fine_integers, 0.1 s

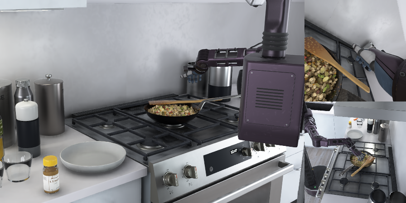R 424 -642 163, 10 -21 -97, 49 -84 23, 0, tips 54 80 67, 20 68 88, 4 71 93, -11 66 89, -26 57 77. Camera -8 1107 580, 32 -91 -26, -94 -34 2
42362,-64173,16318,28153,7521,580,0,5428,8033,6726,1982,6791,8805,376,7098,9304,-1122,6592,8900,-2632,5732,7679

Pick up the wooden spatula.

42033,-64129,16019,28549,6975,739,0,5359,8093,6656,1986,6751,8882,376,7101,9298,-1132,6599,8935,-2633,5723,7675
